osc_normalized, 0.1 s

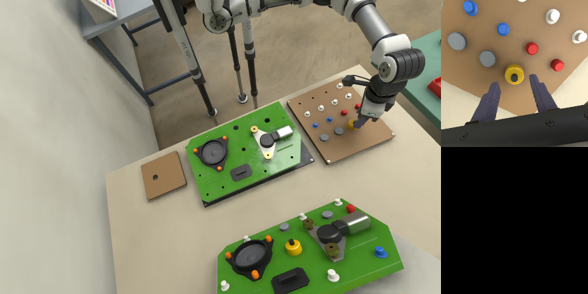R 761 262 53, 1 -1 -100, -69 73 -1, 47. Base. Camera 964 -179 705, -44 -2 -90, 37 91 -20

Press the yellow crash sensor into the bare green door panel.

[0.000, 0.000, 0.000, 0.000, 0.000, 0.000, 0.15, 0.000, 0.000, 0.000]
